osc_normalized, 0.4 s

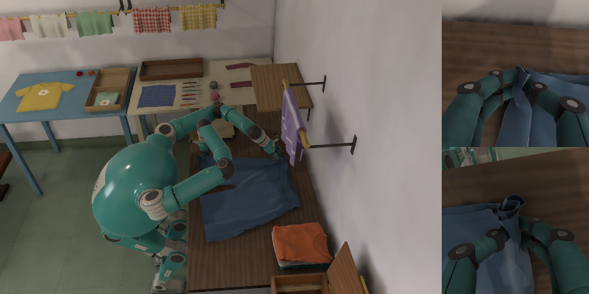R 306 183 828, -6 8 -99, 10 99 8, 1, tips 0 -11 145, 12 6 147, -12 8 147. L 708 150 828, 62 1 -78, 1 -100 0, 1, tips 0 14 145, 12 -4 146, -12 -4 146. Base. Camera 398 -1233 2170, 0 74 -67, 100 -4 -5

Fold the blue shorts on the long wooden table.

[0.007, -0.088, 0.250, 0.129, 0.042, 0.044, 1.00, 0.000, 0.000, 0.000, 0.000, 0.000, 0.000, 0.000, 0.000, 0.000, 0.002, -0.042, 0.120, 0.025, -0.110, 0.004, 1.00, 0.000, 0.000, 0.000, 0.000, 0.000, 0.000, 0.000, 0.000, 0.000, 0.000, 0.000, 0.000]
